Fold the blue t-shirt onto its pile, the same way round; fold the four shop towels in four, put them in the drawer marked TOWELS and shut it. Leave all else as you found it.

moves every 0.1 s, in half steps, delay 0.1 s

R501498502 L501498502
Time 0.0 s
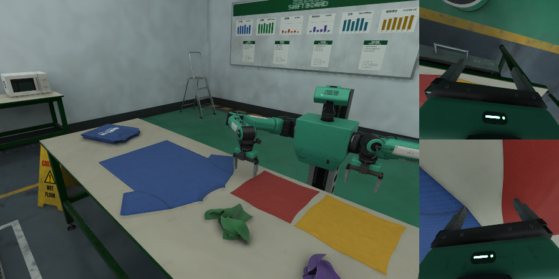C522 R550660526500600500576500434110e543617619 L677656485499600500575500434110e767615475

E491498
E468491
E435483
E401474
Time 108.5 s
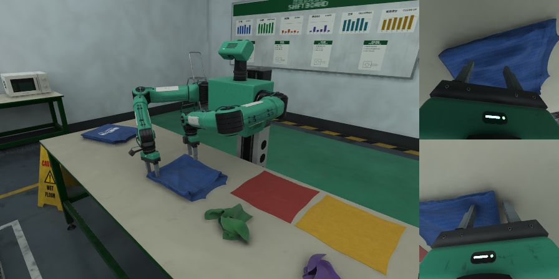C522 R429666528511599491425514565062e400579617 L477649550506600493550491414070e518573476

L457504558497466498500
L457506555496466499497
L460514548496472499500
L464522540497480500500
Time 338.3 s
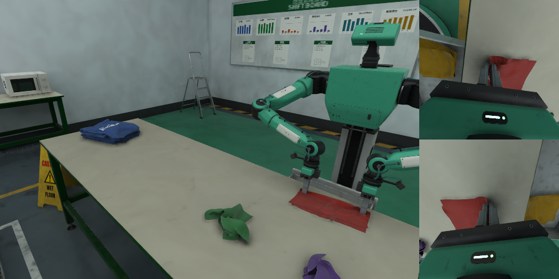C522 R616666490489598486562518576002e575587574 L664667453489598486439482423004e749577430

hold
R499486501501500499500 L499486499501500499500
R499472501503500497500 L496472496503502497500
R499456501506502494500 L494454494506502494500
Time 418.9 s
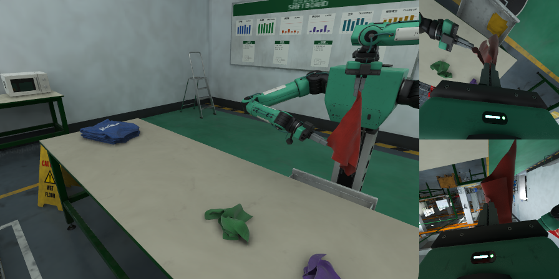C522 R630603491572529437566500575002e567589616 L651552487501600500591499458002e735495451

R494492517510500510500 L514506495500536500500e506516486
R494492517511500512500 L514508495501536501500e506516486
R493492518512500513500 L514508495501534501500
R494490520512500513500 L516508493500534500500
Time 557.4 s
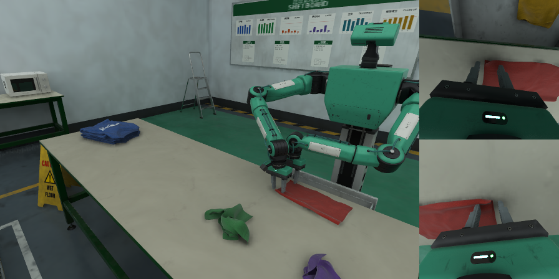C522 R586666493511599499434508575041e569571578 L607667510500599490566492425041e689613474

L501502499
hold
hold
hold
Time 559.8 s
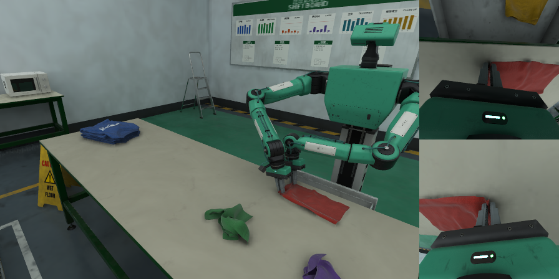C522 R589666490521597486436524573007e568576583 L609667507510597478564476427007e685611477

L506502497
R503498497
R501500499 L506502497
hold
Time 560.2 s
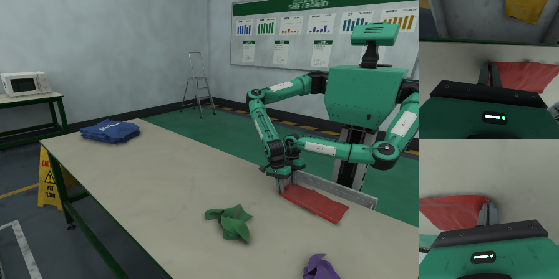C522 R589666490522597486436525573003e568576583 L609667507510597478564476427007e685611476

hold
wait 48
R503492497501500501500 L506492497500500500500
R506484494504500504500 L506480494503500503500e503490486
R509472492506500506500 L506464494506500506500
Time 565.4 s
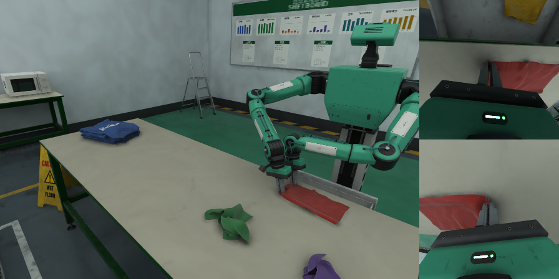C522 R590664489521597488436523573003e568575582 L610666506510597478564477427007e686610475

R510462493507502507500 L509454495507500504500
R512458492507504507500e503470480 L510452496507504504500
R512458492506506506500e503468480 L511454495506508506500
R513458493504510504500 L514456492504510504500
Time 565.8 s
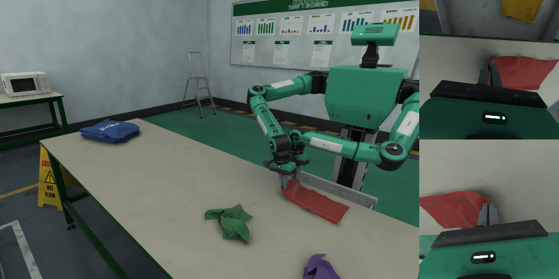C522 R591657488516598492437517576003e569568578 L611657505505598483563483424007e688608470

R511458495504512504500 L519456488504512502500
R511456495504512504500 L519456488504512502500e511468465
R513458496504512502500 L520456486504510504500e511456456
R513458496503510503500 L521460488503510503500e514466462
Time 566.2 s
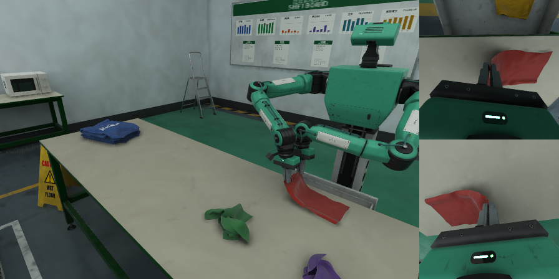C522 R594647487514599494445513582003e569563577 L615646502501599485556487418007e691602462

R514464497503510503500 L521466488504510502500e516482473
R510470499503508503500 L517474489503508500500e513482479
R508480500501506501500 L513482493503506500500e507478482
R506488500 L509490497
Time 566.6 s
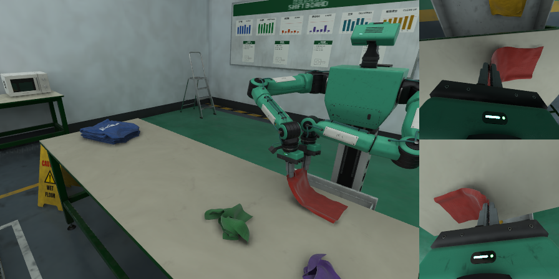C522 R596642487512599494448511585003e569559576 L618642500500599487552489415007e694597457

hold
hold
hold
hold
R506484497501506501500 L511482492501506501500
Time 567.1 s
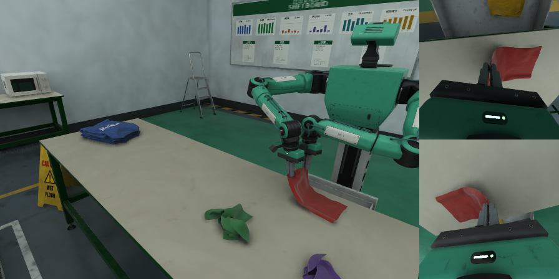C522 R596641487512599494449511585003e569559576 L618642500500599488552489415007e694597456

R513466496504512502500 L522464485501512501500e518478475
R521444493504518502500 L533446477503520503500e525446454
R526434492506524503500 L540436470504524502500e534438448
R524430496506528503500 L540430470506526500500
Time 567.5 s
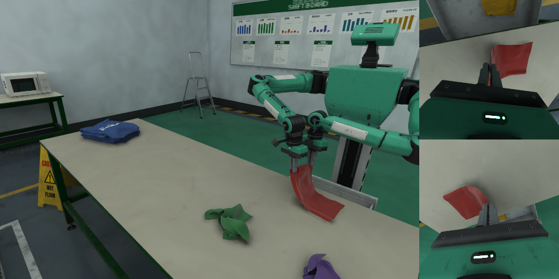C522 R600629485510599496462507592003e569553575 L625630495497599490538492408007e700588448

R523434501506528503500 L536434477506526500500
R520440509506528503500e506462494 L524440485506528503500
R515444513506528503500e506458497 L516446493504528502500
R514448517504528502500 L511448500503528500500e506452483
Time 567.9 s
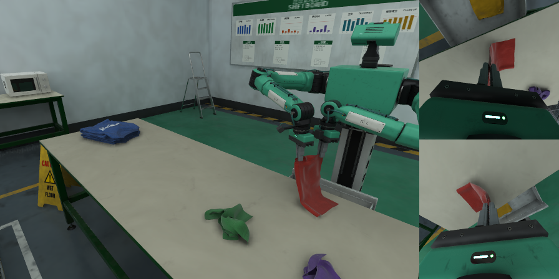C522 R603618486508600498479504598003e570544575 L629619492494600495521496402007e706581442

R512452521503528500500 L507452504503526500500e502442484
R511454529503526500500 L505454509503526500500e497452491
R509456533503526500500 L507458510501528499500
R509460538503528500500 L508458511503528500500
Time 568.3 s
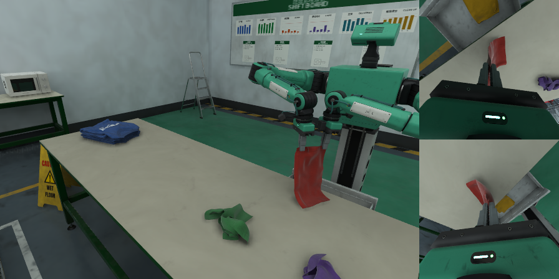C522 R605609492507600498499502600003e569538579 L630609493493600498501498400006e706571440

R508462540503528500500 L510462513503526500500
R508464543501528499500 L511466514503526500500
R509470547501528499500 L510470516501528499500
R512476550504528499500 L511476517501528499500
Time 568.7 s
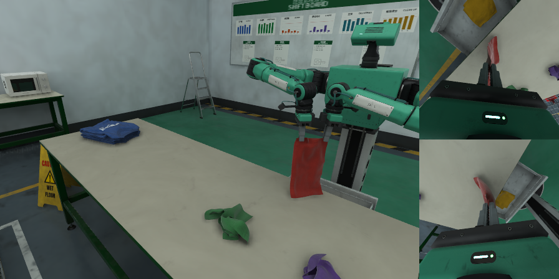C522 R606602501507600497520501598003e568533588 L632602496494600501481499402006e705568440

R513478551504526499500e496482534 L511478520503528500500e499474499
R514482555504526499500e495482541 L509482527504528499500e494462497
R517482561504526499500 L509482536506526497500e486468505
R518484565506528497500 L507484545506526497500e481492509
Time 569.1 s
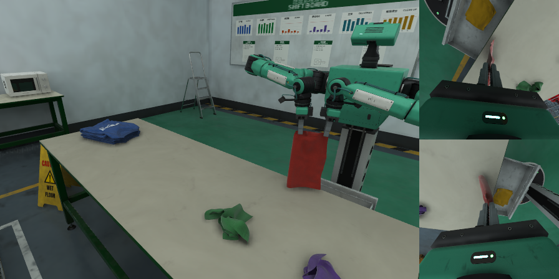C522 R609598513508600499539498592003e566530597 L633598501495600505461503408006e704562440

R520486570506528497500 L507486548504526499500e477502514
R521488571506528497500 L507490551504528499500e473500515
R524492571506526497500 L510492551504528499500e473502518
R527494571506522497500 L513496551504524496500
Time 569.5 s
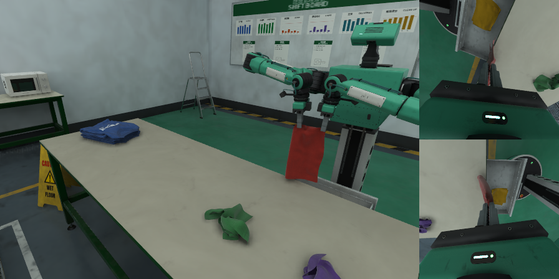C522 R613596528510600500557494582003e566528609 L635596512498600509443506418006e698562443

R530500566506520497500 L519502554506518497500
R534522567507516496500 L524522557506514497500
R537532567507510496500 L528532559506512497500
R535544563506508494500 L531546556506510494500
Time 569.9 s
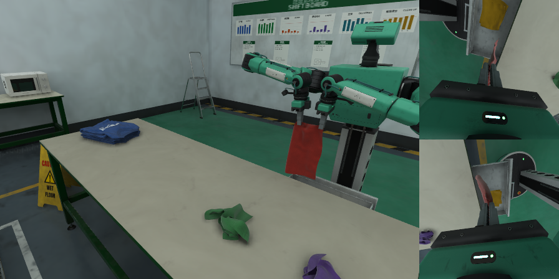C522 R620601544513599504566489574003e565530618 L639601526502599513434511426006e693565447

R534552556506508494500 L531552550506508494500
R532556545504506496500e497528511 L527556540504506496500
R529560533503504497500e497524500 L526560533503502497500
R525564526 L525564526504500499500
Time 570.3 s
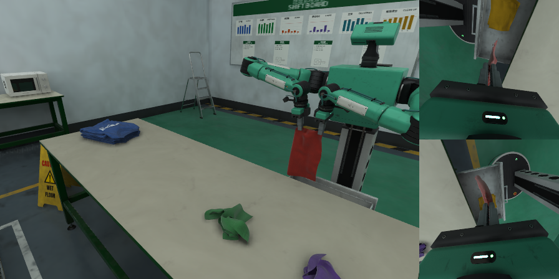C522 R625612552516599505569485571003e564536622 L644612533506599515432515429006e691575450

R522568523504500499500 L522568520
R519570520 L517570517501500499500
R514564514501500499500 L514564514501500499500e507532504
R508552509 L510552510501500499500
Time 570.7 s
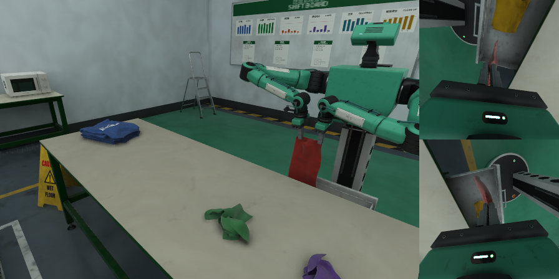C522 R629629556517598508568483571003e562544619 L648629538507598517432517429006e693583451

R507538504 L508538506501500499500
R504520502500500500500 L506520503
hold
R503498500
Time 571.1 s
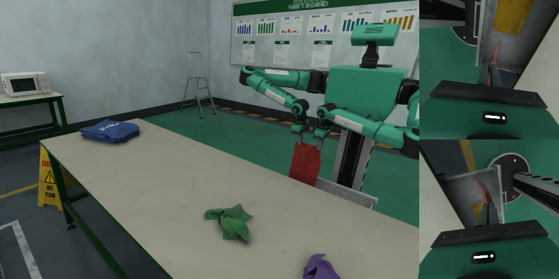C522 R629633557517598507568483571003e562548618 L648633538508598517432518429006e694586452

hold
hold
hold
hold
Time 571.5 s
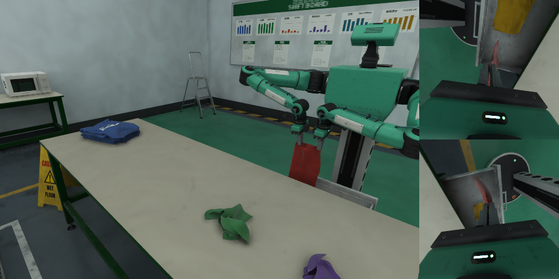C522 R629632557517598507568483571003e562547618 L648633538508598517432518429006e694586452

hold
hold
hold
hold
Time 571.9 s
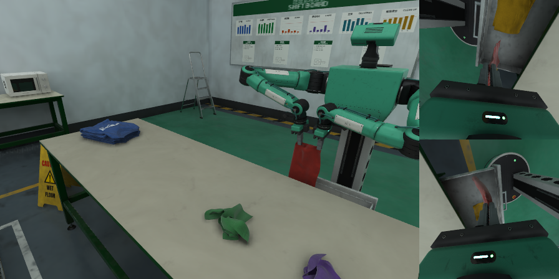C522 R629632557517598507568483571003e562547618 L648633538508598517432518429006e694586452

hold
hold
hold
hold
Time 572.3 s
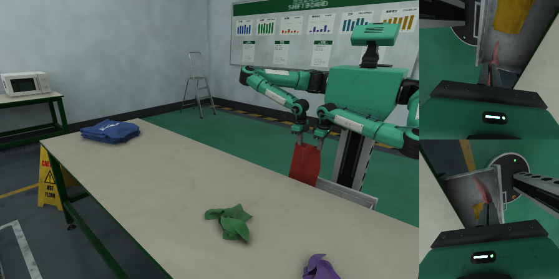C522 R629632557517598507568483571003e562547618 L648633538508598517432518429006e694586452

hold
R515500510501500499500e500496494 L515500510501500499500
R528504520504500496500 L526504519503500497500
R533510523507500493500 L533510526506500494500
R532516525507500493500 L531516523507500493500
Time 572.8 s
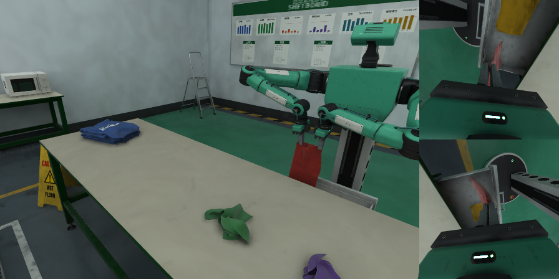C522 R634634561521597511567478570003e562548616 L653634542510597520433522429006e694588453

R518520513 L518520510
R500524497 L502526496
R486530483497500506500 L486530483497500506500
R479532475493500510500 L478532474494500508500
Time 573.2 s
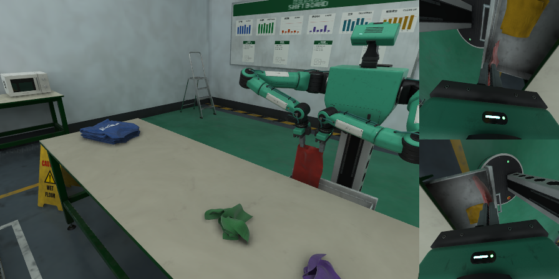C522 R633640559520598510568479571003e561552614 L652640541510597520432521430006e696592453

R475530471490502510500 L477530473490500510500
R475528471490502510500 L475528474488500511500
R475526474488500511500e502506487 L474526473488500511500
R476528475488500511500 L477528473490500510500
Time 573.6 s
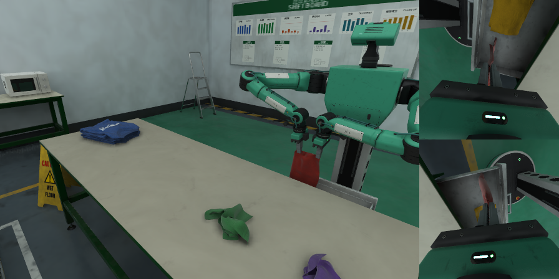C522 R628647553513599503569489572003e561554612 L646647535503599512431511428006e696592452

R477528473488500511500 L477528473488500511500
R478530474488500511500 L478528474488500511500
R481528477488500511500 L481528477488500511500
R482526481490500510500 L482526481491500511500
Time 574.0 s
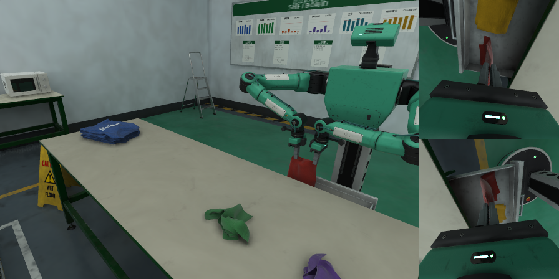C522 R623652549506600496570499572003e561557611 L642653530496600505431501428006e696592452

R489520486491500508500 L486520486494500508500
R493514490494500506500 L493514490494500506495
R497506494 L497506494
hold
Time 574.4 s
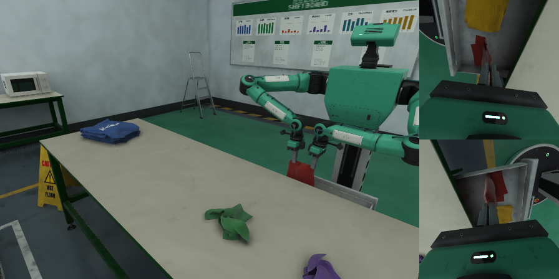C522 R621656546502600491569505572003e561560610 L639656527492600501431495428004e696593452

hold
hold
hold
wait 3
R497506494497500506500 L497506494496500504500
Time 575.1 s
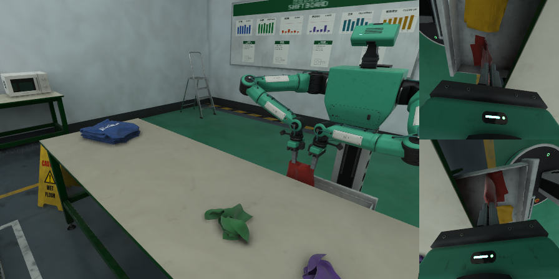C522 R621656546502600491569505572003e561560610 L639656527492600501431495428004e696593452

R490514487493500510500 L492514489491500508500
R485522481487500512500 L485524481488500514500
R479528475484500515500 L479530475485500517500
R481534474483500517500 L479534473483500517500
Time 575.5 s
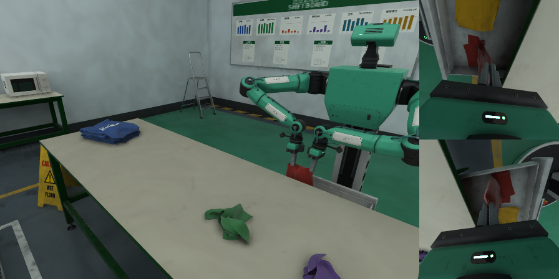C522 R616662542493598482568518571003e562564609 L635662523482598492432482429004e697594453

R479534473481500518500e503532492 L479534473481500518500
R479536475481500518500e504532490 L479534475481500518500
R479536475481500518500 L479534475484500518500
R479540475481500518500 L478538474483498519500
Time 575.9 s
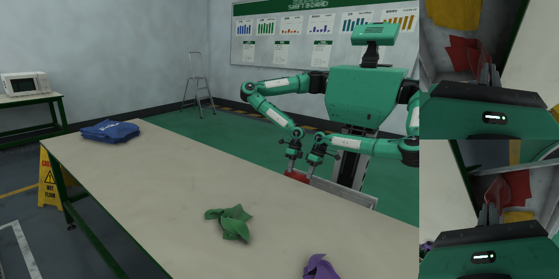C522 R612670536480593469565536567003e563571607 L630670517470593479435464433004e696596455

R479538475483500517500 L479538475481500518500
R486532483484500515500 L486534483484500515500
R497522494487500512500 L497524494488500511500
R517514515494500506500e507534513 L517514515e497512508
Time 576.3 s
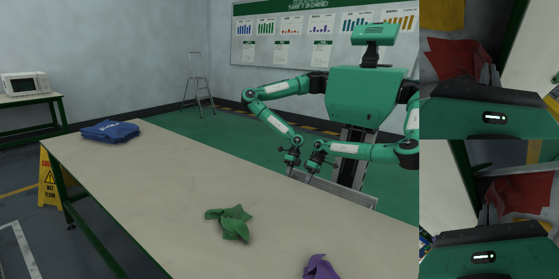C522 R609676533472588461561548563003e564580607 L628676514462588470439452437004e696600457

R532510530501500499500e508534526 L532510530501500499500e498512507
R539508538506500494500e507526521 L537508536506500494500e503514506
R537508536507500493500 L537508536509500492500e506514506
R535512533511500492500 L535512533509500492500e506516506
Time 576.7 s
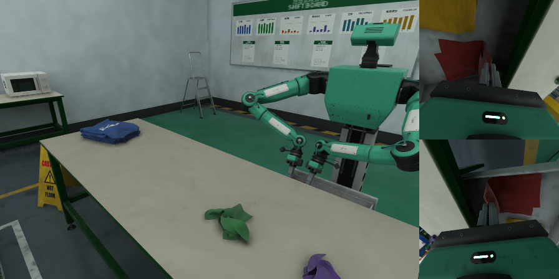C522 R616678540475589463562544564003e566586611 L635679521465590473437456435004e696603459

R533518532511500492500 L533518532510500490500e507518507
R533524532512500489500 L532524530512500489500e508520509
R532528530512500489500 L530528529512500489500e510520507
R528532529510500490500 L529532528510500490500e508522509
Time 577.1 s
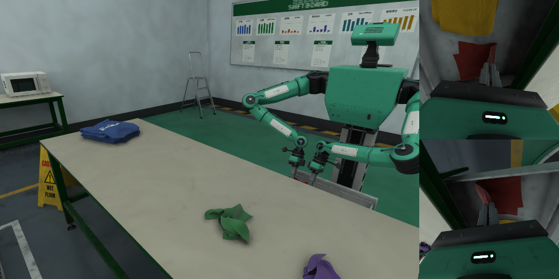C522 R622684547482594471565534568003e566588610 L641684528472594480434466432004e697607461

R525532526509500492500 L528534526509500492500e510522510
R526534525509500492500 L525534523509500492500e510522510
R524536522507500493500e513530510 L524536522509500495500e510520510
R519536517507500493500e514538523 L519536517509500495500
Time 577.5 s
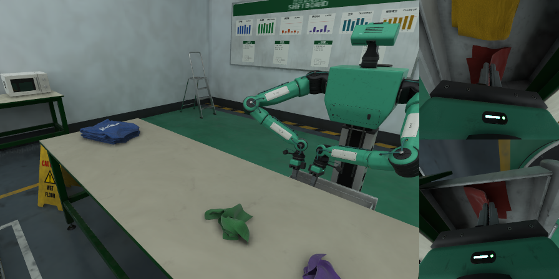C522 R628692552488597478567525570003e568593611 L647693534478597487433475430004e699612463

R515532513506500494500 L514532514506500494500
R511526509504500496500 L511526509504500496500
R507518504 L507518504503500497500
R504510504501500499500 L504510502
